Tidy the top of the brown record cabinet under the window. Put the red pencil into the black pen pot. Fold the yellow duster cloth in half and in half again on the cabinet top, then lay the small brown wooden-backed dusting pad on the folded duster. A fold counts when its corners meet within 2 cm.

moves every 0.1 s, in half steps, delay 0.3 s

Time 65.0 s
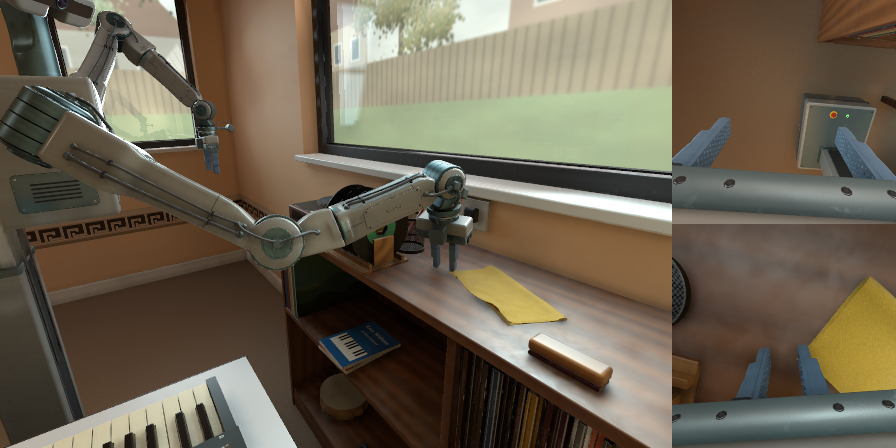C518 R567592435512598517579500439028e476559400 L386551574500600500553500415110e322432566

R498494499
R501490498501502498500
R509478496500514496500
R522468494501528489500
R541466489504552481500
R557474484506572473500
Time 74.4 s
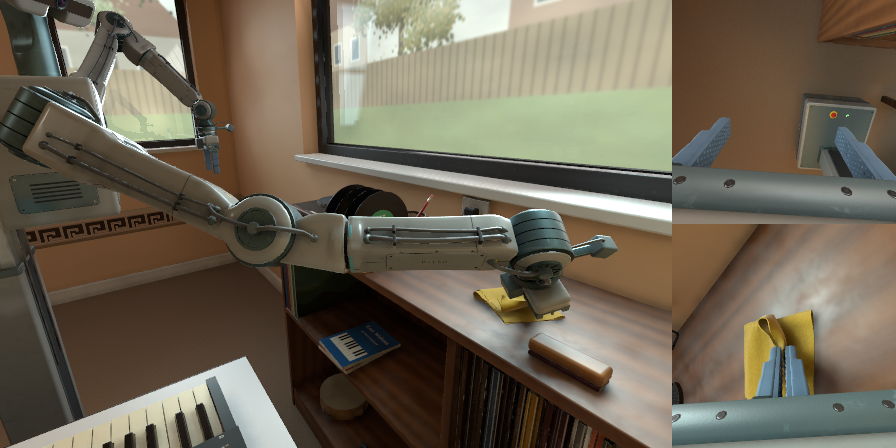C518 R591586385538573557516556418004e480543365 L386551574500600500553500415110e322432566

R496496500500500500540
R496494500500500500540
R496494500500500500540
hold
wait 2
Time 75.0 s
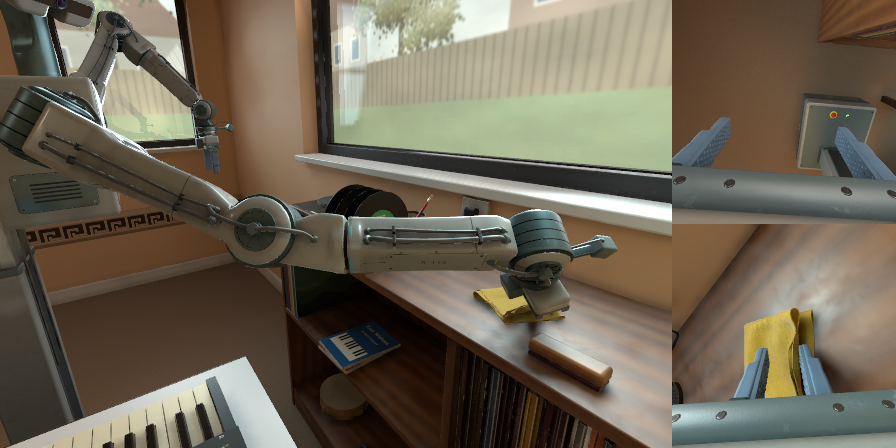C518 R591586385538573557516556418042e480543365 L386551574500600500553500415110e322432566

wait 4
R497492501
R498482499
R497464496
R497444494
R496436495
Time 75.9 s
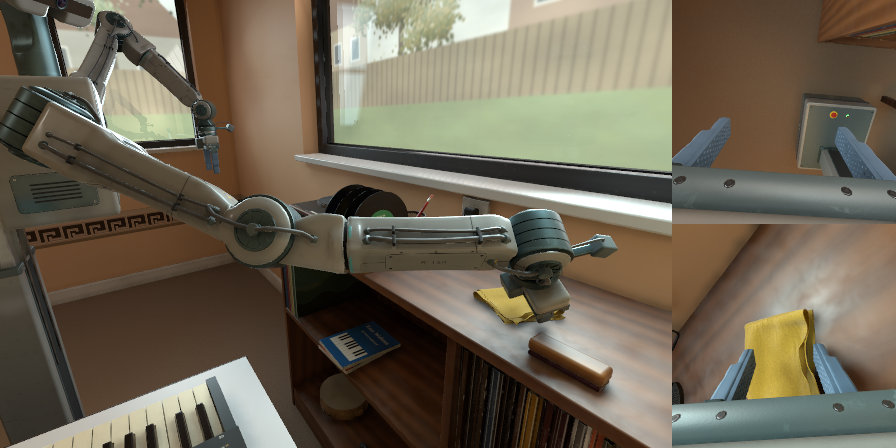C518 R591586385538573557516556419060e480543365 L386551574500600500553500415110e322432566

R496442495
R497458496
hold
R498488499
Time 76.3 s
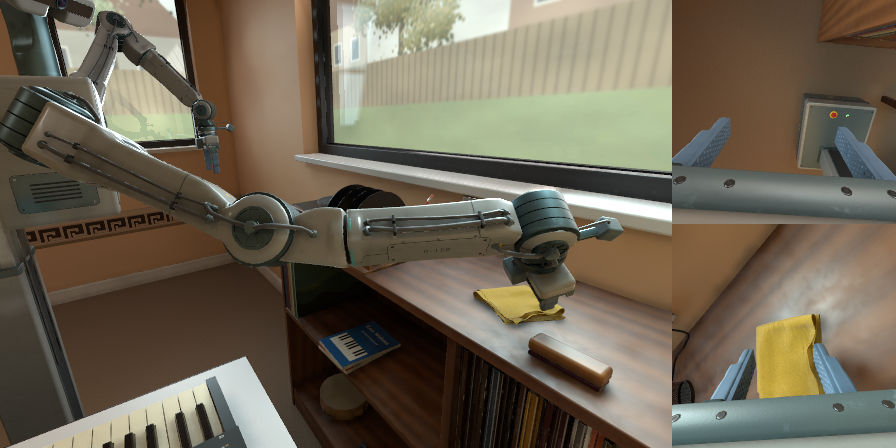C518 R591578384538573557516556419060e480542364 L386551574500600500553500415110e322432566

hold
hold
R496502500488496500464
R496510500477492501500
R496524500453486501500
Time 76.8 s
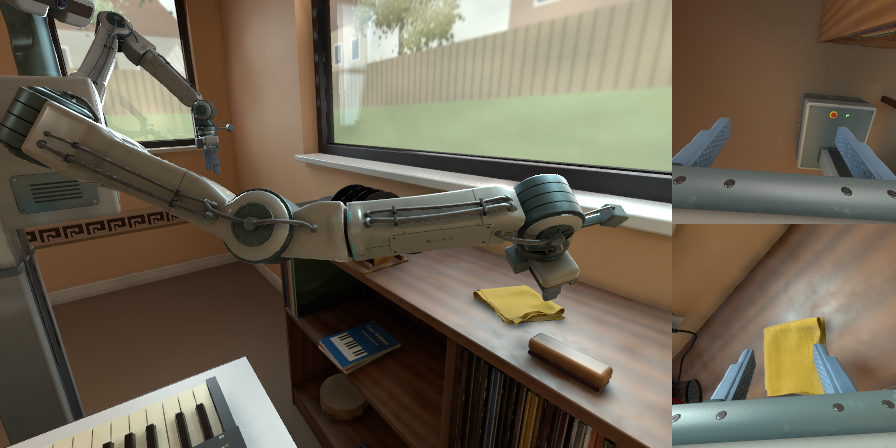C518 R591575384538573557516556419060e480541363 L386551574500600500553500415110e322432566

R497534498433480501500
R497542498418478502500
R497546496417478501500
R497540496431482500500
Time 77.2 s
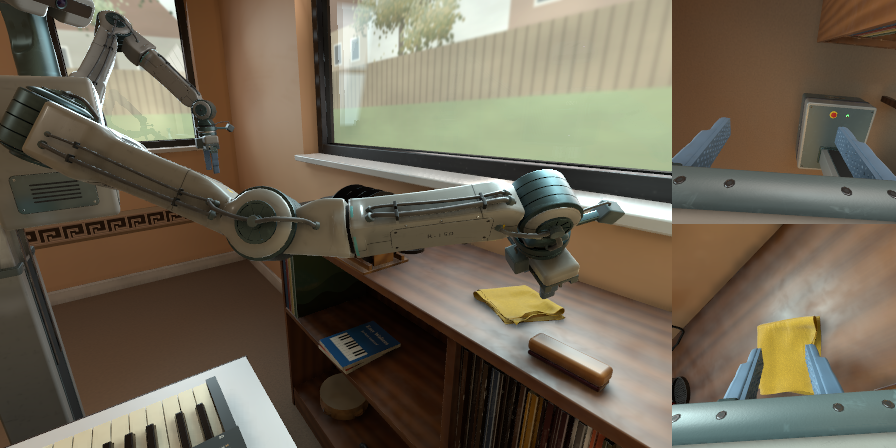C518 R591576384536578551519547414033e481540365 L386551574500600500553500415110e322432566

R497530496449488501500
R497516496470494499500
R497506496
hold
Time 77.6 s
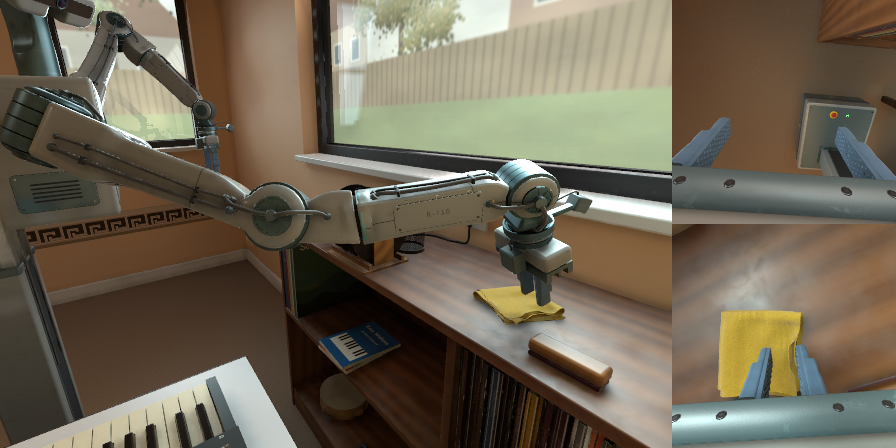C518 R591584383531593517530507405024e483541376 L386551574500600500553500415110e322432566

hold
hold
R496508500500498500500
R497516498
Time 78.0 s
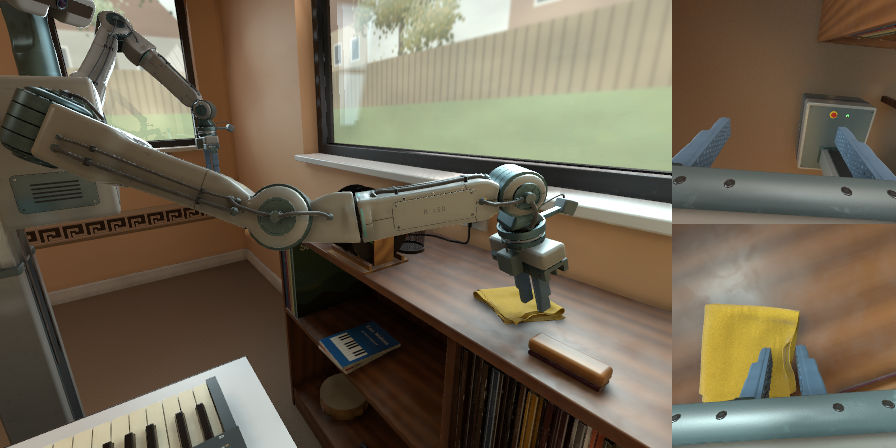C518 R591587383531595505532495405024e483542379 L386551574500600500553500415110e322432566

R497522498499498502500
R497520498
R496512500
hold
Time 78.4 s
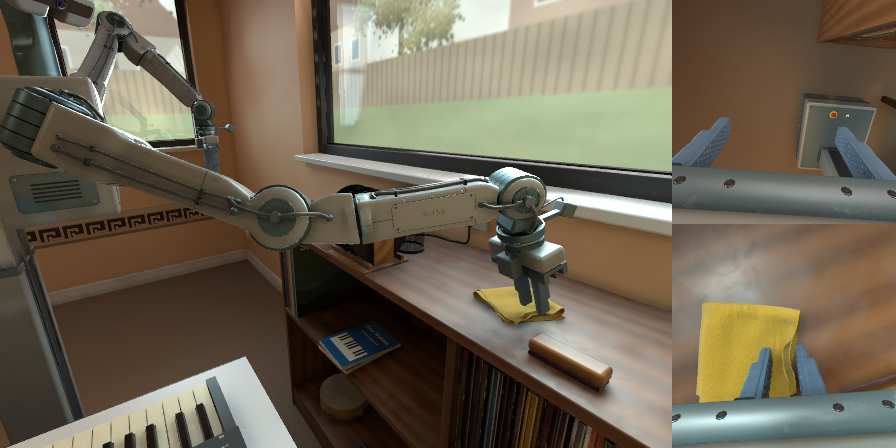C518 R591588383531595506533495406024e483542379 L386551574500600500553500415110e322432566

hold
R498496499500500500476
hold
hold
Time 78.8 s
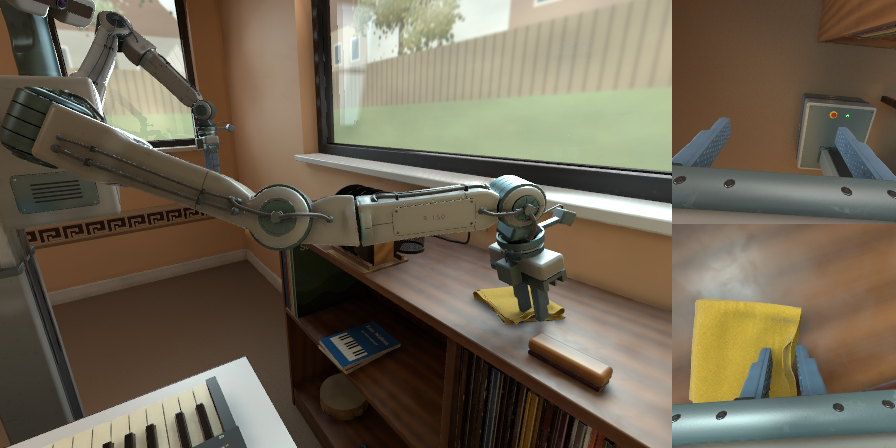C518 R591591383530595505533495406024e483542380 L386551574500600500553500415110e322432566

hold
hold
R496496500
hold
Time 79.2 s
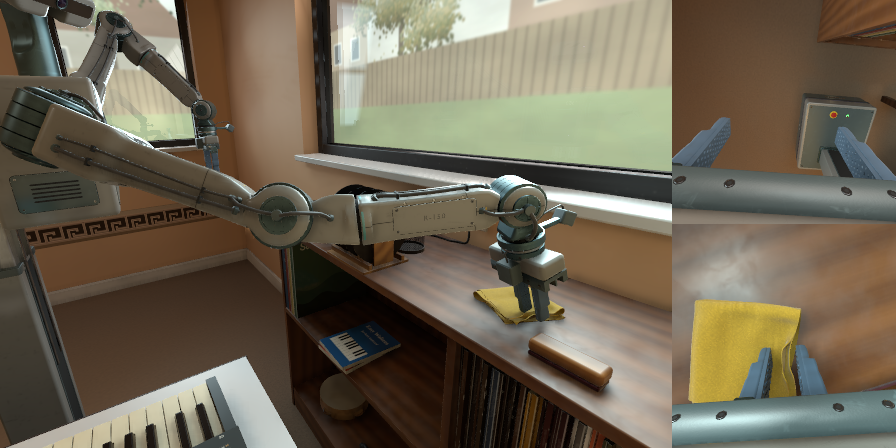C518 R591591383530595505533495406021e484541380 L386551574500600500553500415110e322432566

hold
hold
R496488500501502498500
R493482501501504498500
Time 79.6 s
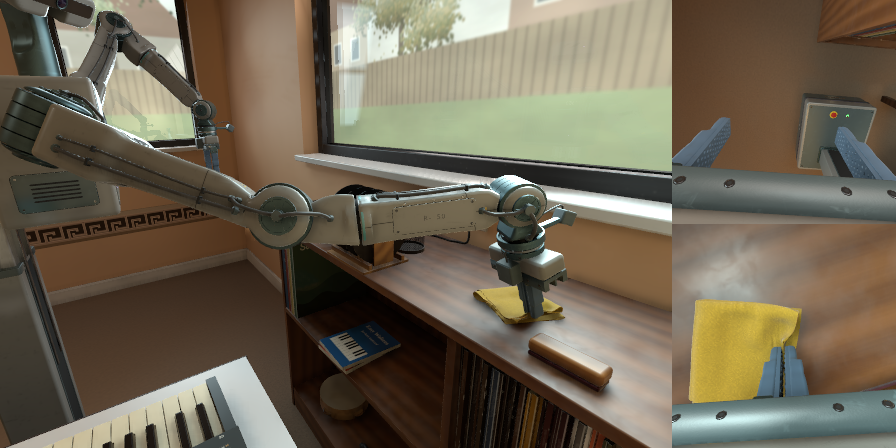C518 R591591383530595505533495406002e484542380 L386551574500600500553500415110e322432566

R486482504504510497500
R481488505506516501500
R484500505506516501500
R489508503
hold
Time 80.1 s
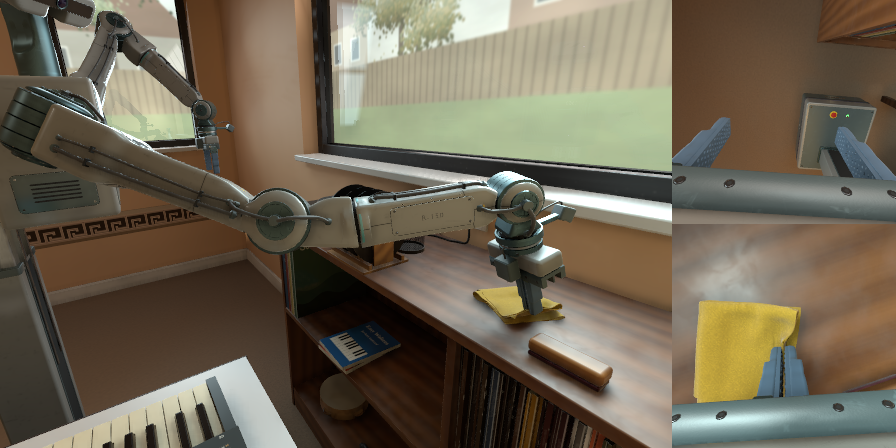C518 R590589383531595505530495405002e483543379 L386551574500600500553500415110e322432566

R495504502
hold
hold
hold
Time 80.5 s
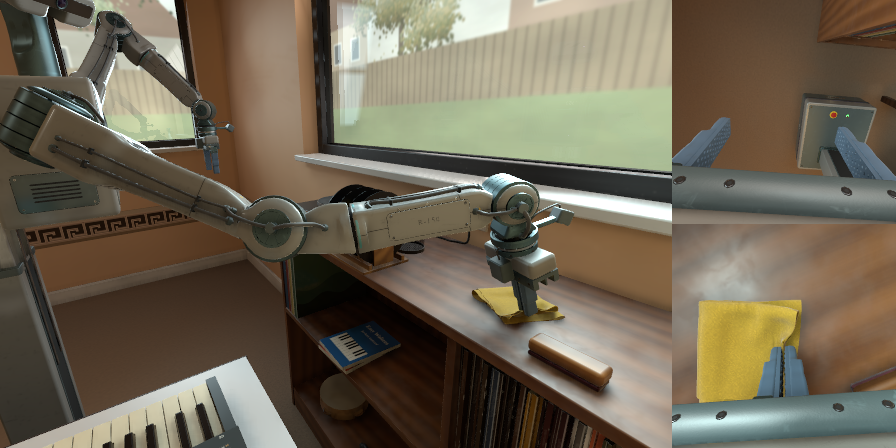C518 R589590383531595506525498403002e481546378 L386551574500600500553500415110e322432566

hold
R498496499500500500520
hold
hold
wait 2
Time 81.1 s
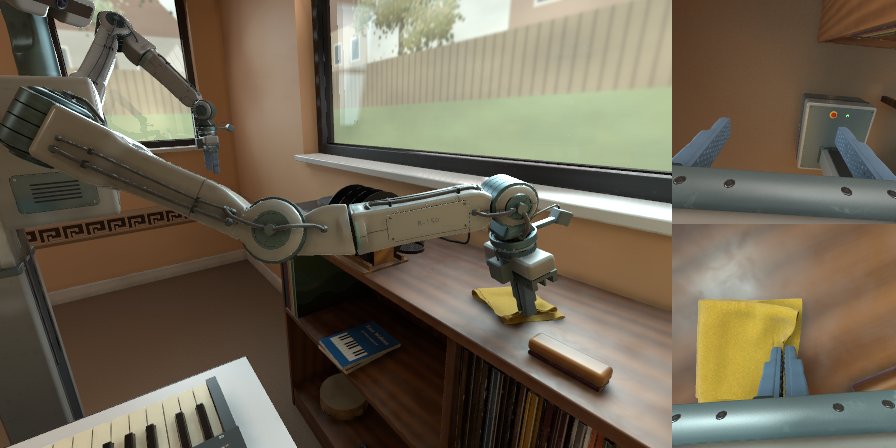C518 R588591383531595506525498403002e481547377 L386551574500600500553500415110e322432566

hold
hold
hold
hold
hold
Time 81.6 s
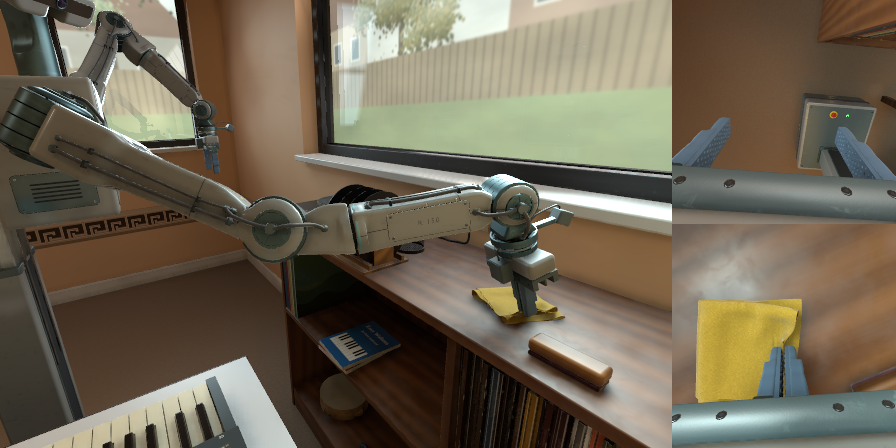C518 R588591383531595506525498403002e481546377 L386551574500600500553500415110e322432566

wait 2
R497488501
R497472501
R497454489499516497500
R495444468499540493500
R493448443499568490538
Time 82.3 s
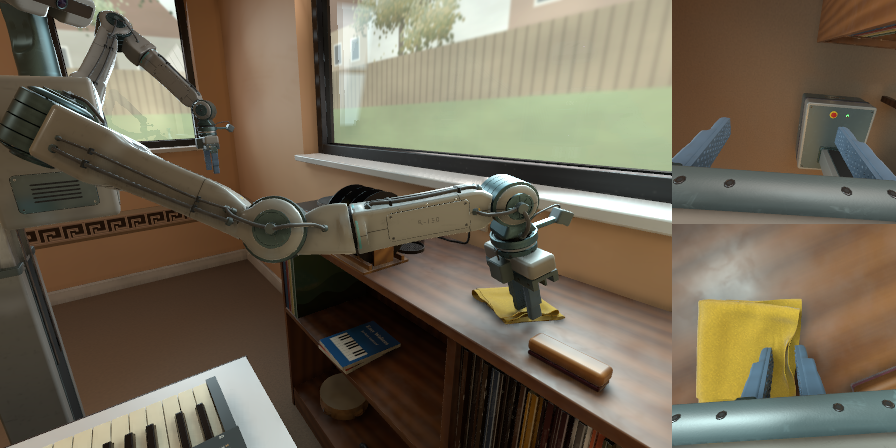C518 R588590383530595506525498403022e481546377 L386551574500600500553500415110e322432566

R492460424498588487500
R491472414496600486500
R489480413495604484500
R488484415494606483500
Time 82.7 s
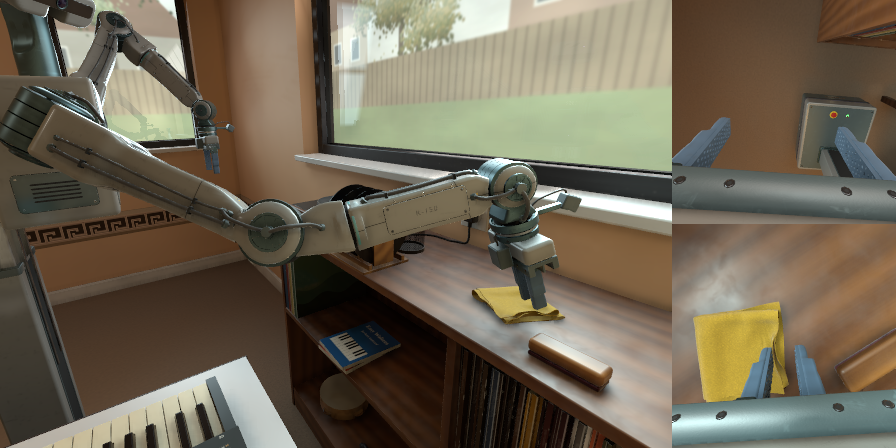C518 R588583378534594498502497400022e480547375 L386551574500600500553500415110e322432566

R488486415494606483500
R488490424495596484500
R488492440498576487500
R490496460498552492500
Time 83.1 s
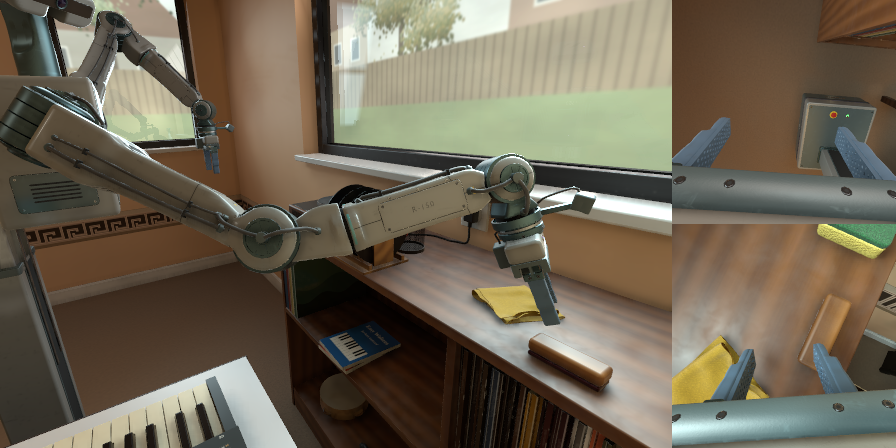C518 R587580364534591475447497415060e479548372 L386551574500600500553500415110e322432566

hold
R495496493
R497496498500504500500
hold
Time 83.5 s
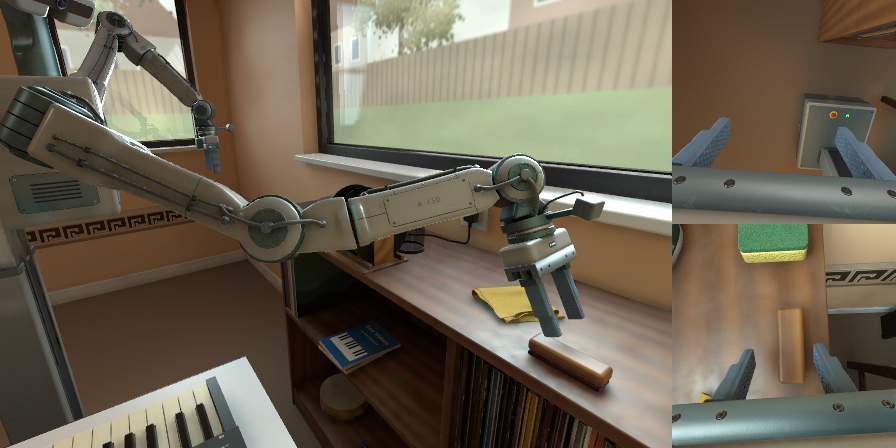C518 R586579355527588461417500444060e481545374 L386551574500600500553500415110e322432566

hold
R497496501
R497498501
R498506495497500496500
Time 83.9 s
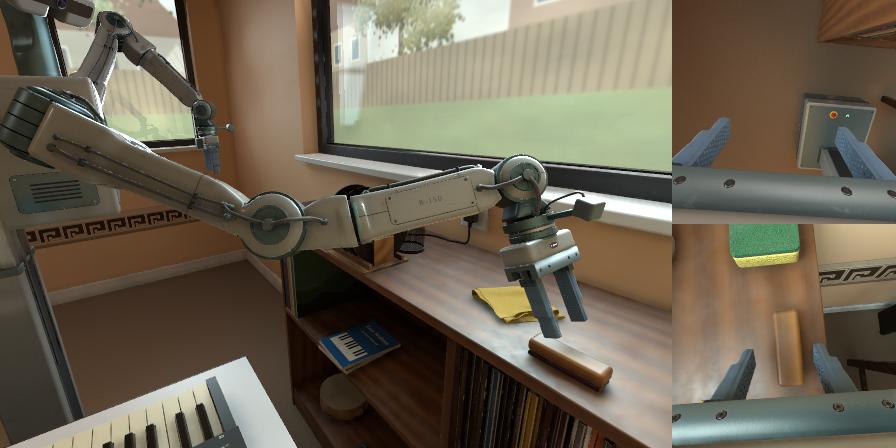C518 R585579354525588460415500447060e482544375 L386551574500600500553500415110e322432566

R499516486492500493500
R500534479491500492500
R500544479490500494500
R499548486
R499540493
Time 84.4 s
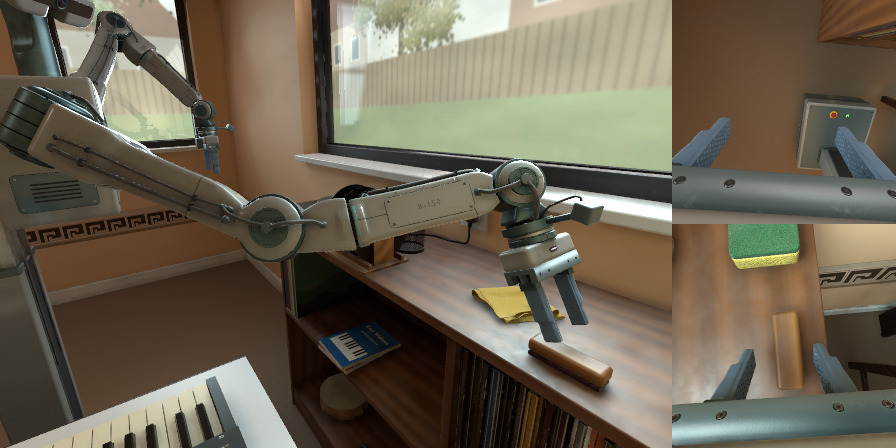C518 R586581353527587458415501447060e481545374 L386551574500600500553500415110e322432566

R498526499
hold
R496502500
hold
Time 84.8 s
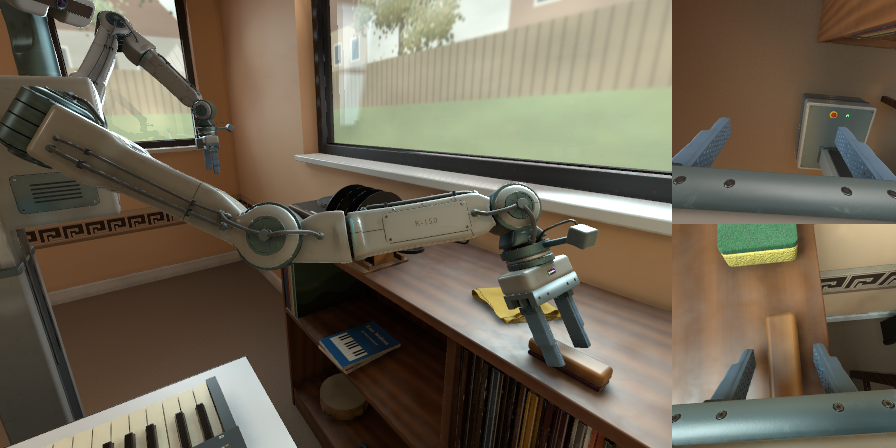C518 R586588351528585455415500447060e480548374 L386551574500600500553500415110e322432566

hold
hold
R498496499500500500495
hold
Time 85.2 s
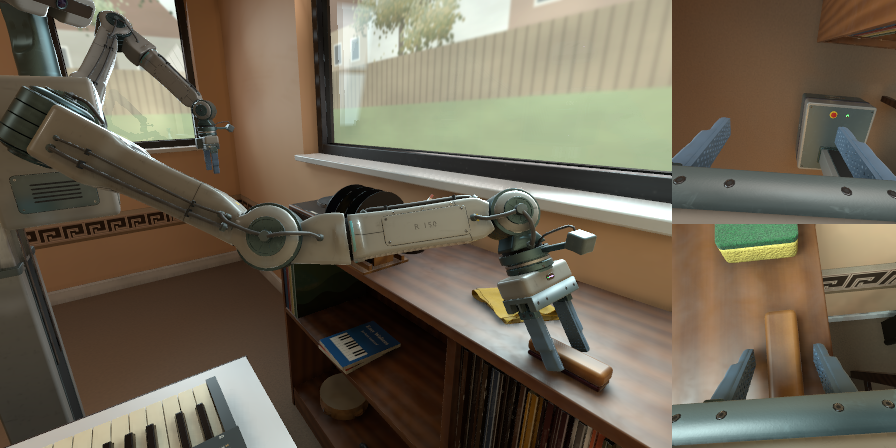C518 R586590351528585455415500447060e480548374 L386551574500600500553500415110e322432566

hold
R497496501500500500495
R497496501500500500495
R497496501500500500495
R497496501501500498495
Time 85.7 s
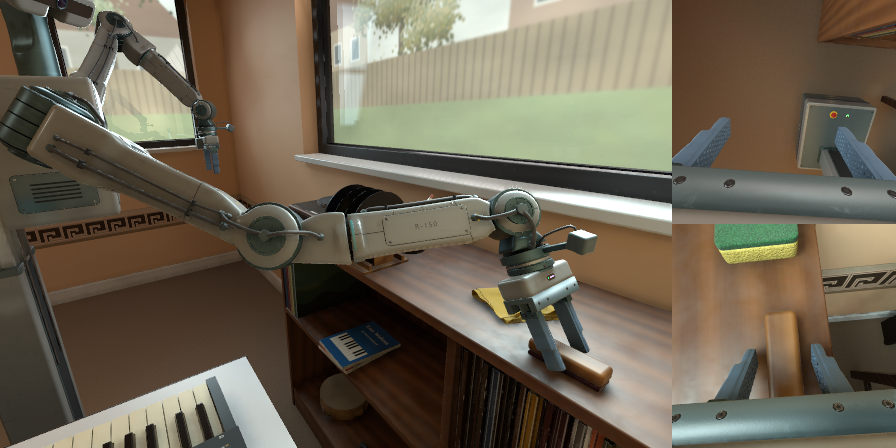C518 R586590351528585455415500447052e480548374 L386551574500600500553500415110e322432566

R496496500501500498495
R496496500500500500495
R496496500500500500495
R497496501500500500495
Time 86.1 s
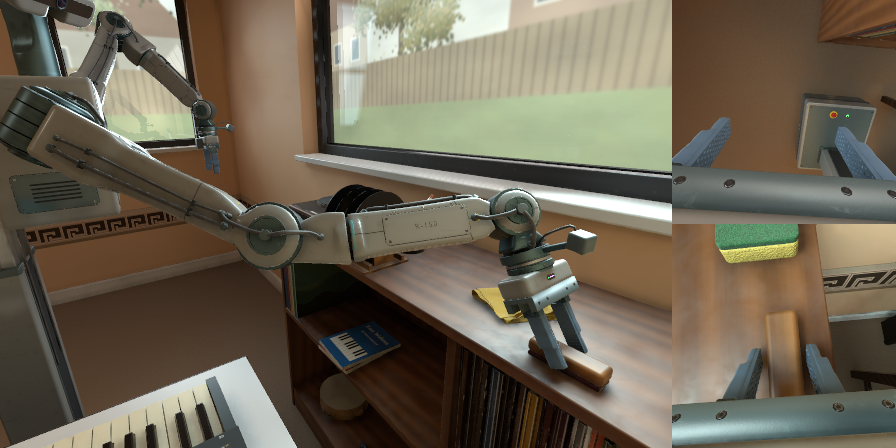C518 R586590351529585455415500447042e480548375 L386551574500600500553500415110e322432566

R497496501500500500495
R498496499500500500495
hold
R498496499500500500495
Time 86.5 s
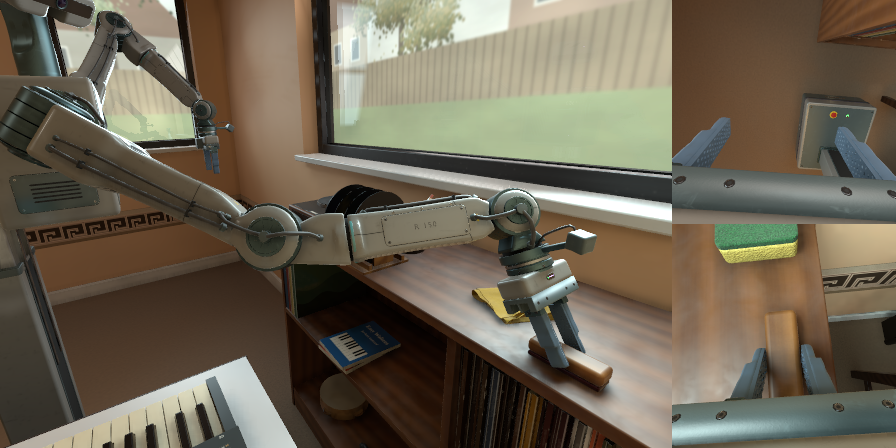C518 R586590351529585455415500447034e480548374 L386551574500600500553500415110e322432566

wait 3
R497482501
R497464505500496500500
R499442522500482500500
R501430547500462500500
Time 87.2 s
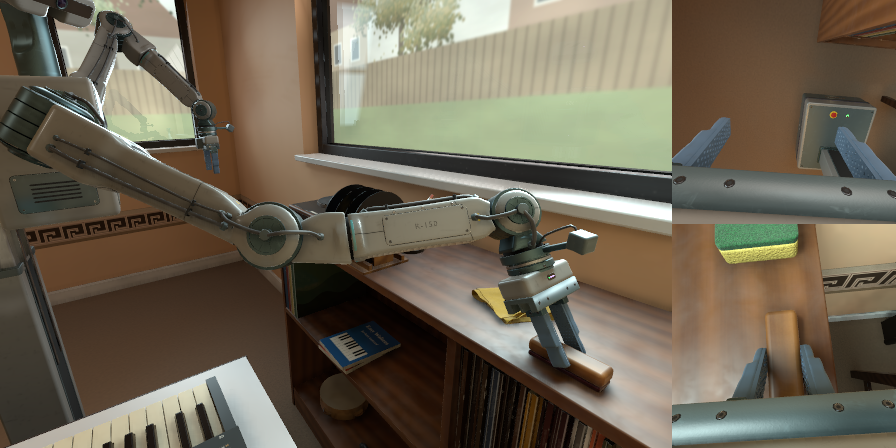C518 R586590351528585455415500447033e480548374 L386551574500600500553500415110e322432566

R505440576501438498500
R508456599501418498500
R509478615501406498500
R506492623501402498500
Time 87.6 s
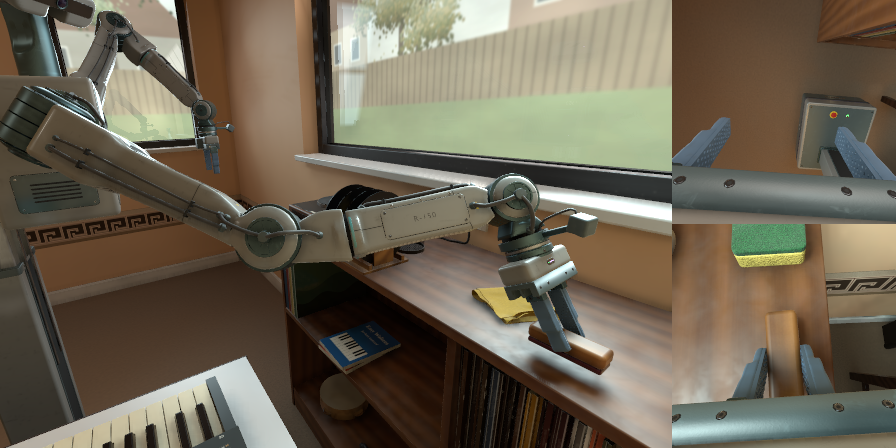C518 R586583353532585458420500440033e479549373 L386551574500600500553500415110e322432566

R505498629501400498500
R502504630501404498500
R501512616498418499500
R500522594498438499500
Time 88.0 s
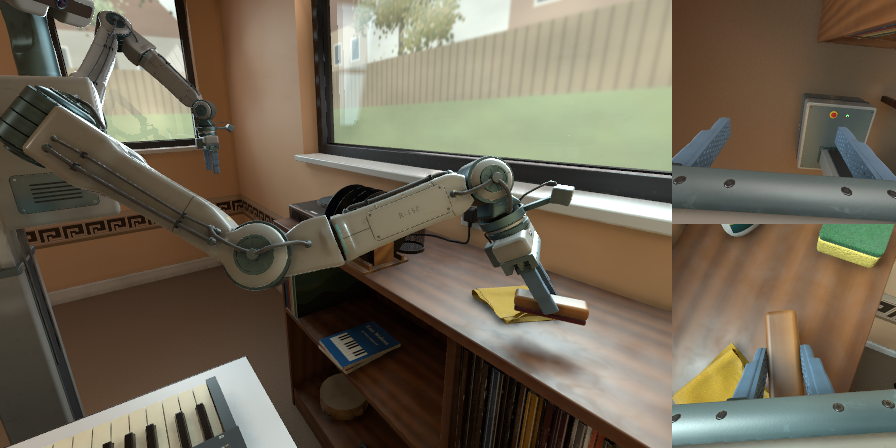C518 R588578368546585474450501413033e475555370 L386551574500600500553500415110e322432566

R500532557498462499500
R499534530
R498526508
R497514501500498500500
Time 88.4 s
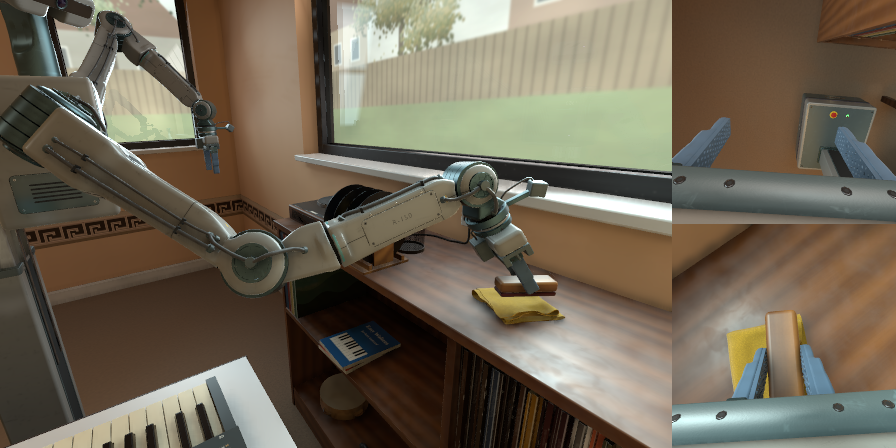C518 R589580389554584501502500400033e474558372 L386551574500600500553500415110e322432566

hold
hold
hold
hold
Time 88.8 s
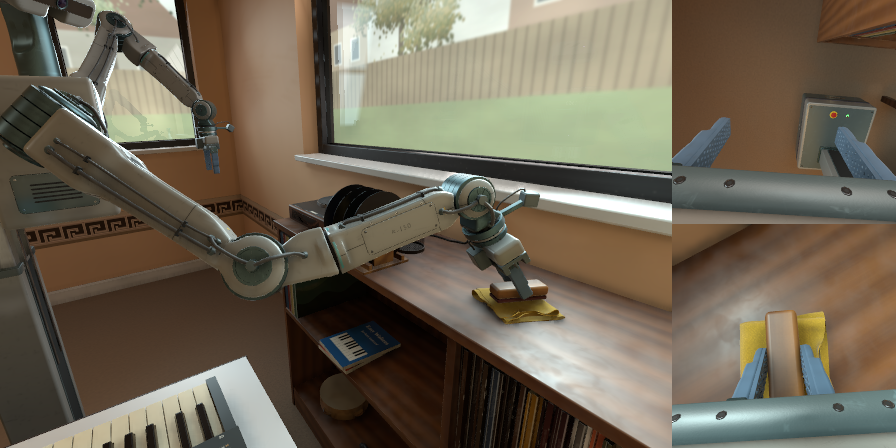C518 R589585393553584506511500401033e473560373 L386551574500600500553500415110e322432566

hold
R498494499
hold
hold
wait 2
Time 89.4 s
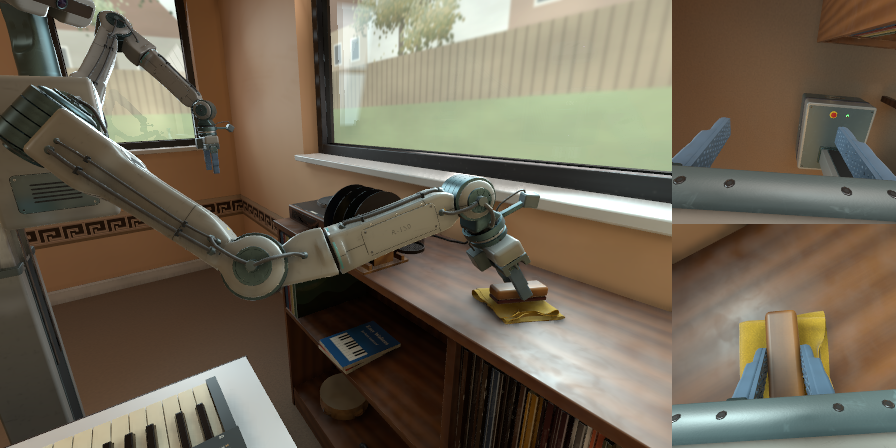C518 R589585393553584506511500401033e473560373 L386551574500600500553500415110e322432566

R498498499
R498504499
R498508499
R497512501
R498512499
R498512499
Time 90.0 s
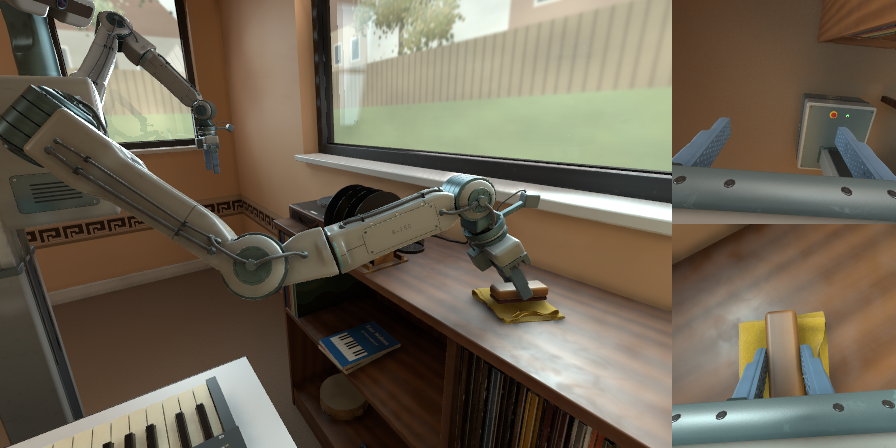C518 R589585393553584506511500401033e473560373 L386551574500600500553500415110e322432566

R498512499
R496512500
R496510500
R498496499
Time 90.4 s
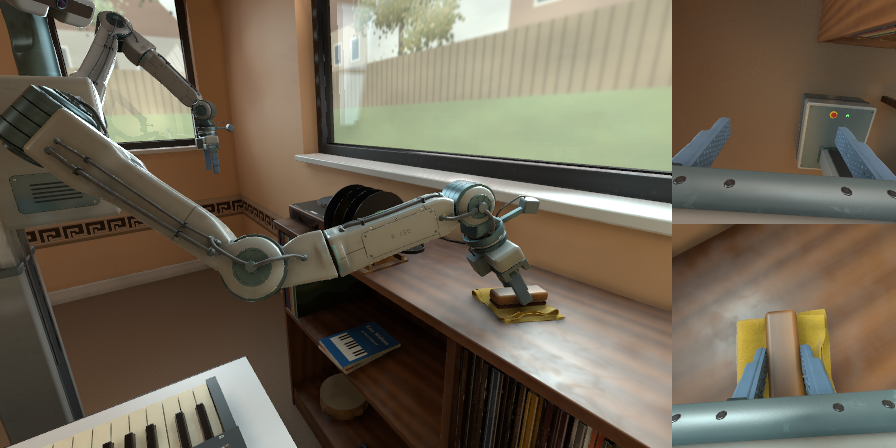C518 R589588393553584506511500401033e473561373 L386551574500600500553500415110e322432566

hold
hold
hold
hold
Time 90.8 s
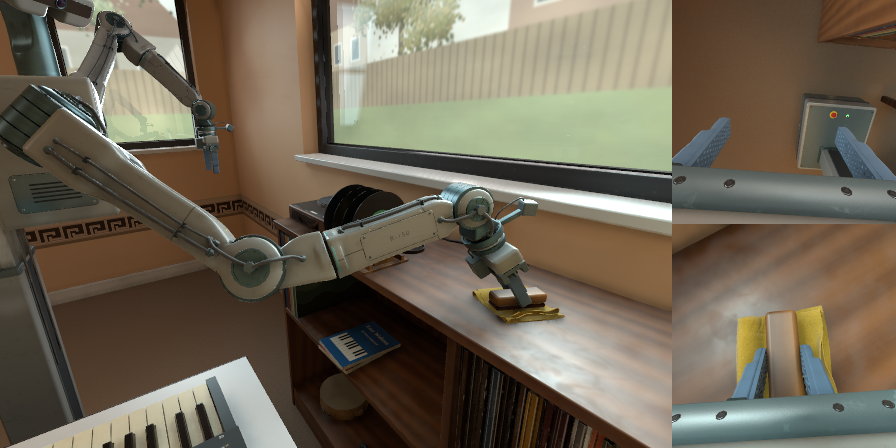C518 R589589393553584506511500401033e472561373 L386551574500600500553500415110e322432566

hold
hold
R497498501500500500513
hold
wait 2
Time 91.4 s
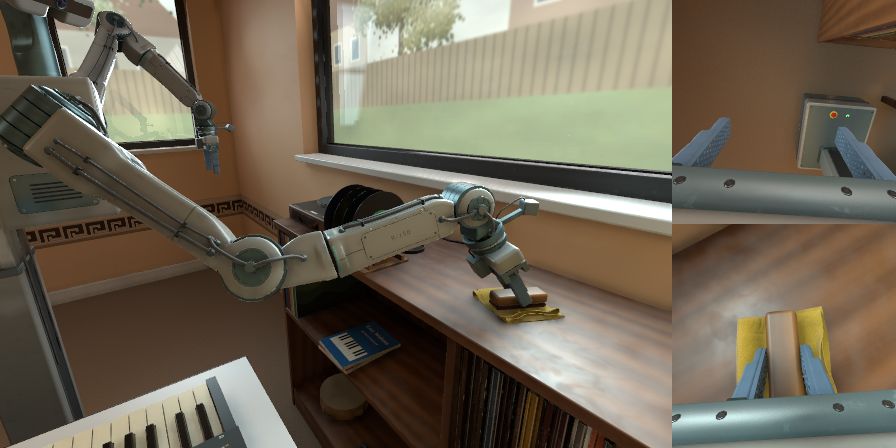C518 R589588393553584506511500401033e473561373 L386551574500600500553500415110e322432566

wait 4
R498492499 L497494501
R498482499e503484504 L497484501e507486499
R498464499e503466504 L498466499e507468499
R498444499e503450504 L497448498e505450498
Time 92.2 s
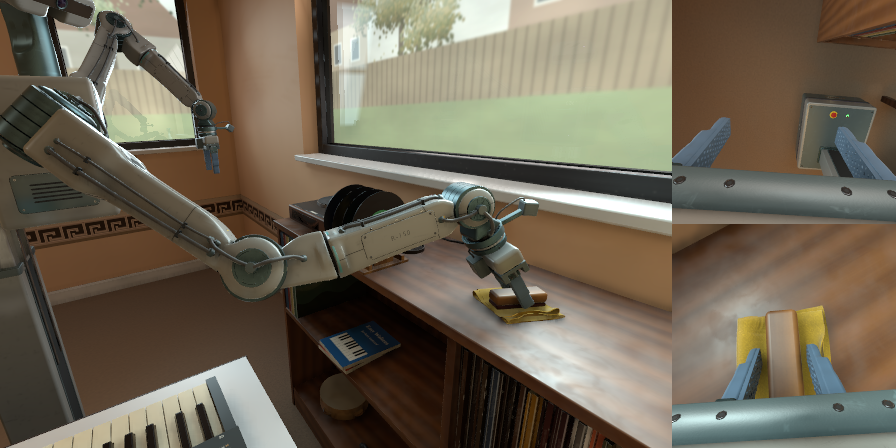C518 R589589393553585506511500401046e473561373 L386551574500600500553500415110e322432566

R497430498e503440502 L497432498e501440494
R497432498e503440504 L496434500e502440497
R497434498e503440504 L497434501e504440497
R497440501e502442505 L497442501e507442499
